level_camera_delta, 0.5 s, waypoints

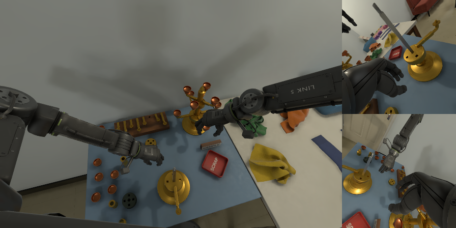R 133 505 295, 0 100 -1, -97 0 23, 40, tips 13 13 104, 20 66 106, 5 66 105, -9 34 56, -18 33 50. L -72 670 242, 0 100 0, -99 0 -12, 18, tips 12 -24 104, 20 -55 105, 6 -55 105, -8 -34 56, -18 -32 50. Base. Head 5 53. Camera 793, 0 80 60, 100 0 0

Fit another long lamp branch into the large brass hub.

R500500501500500500499t500501500m500500500r500500500l500500500 L500501500500500500501t500500500i500500500m500500500r500500499l500500500 B564478499 E499500
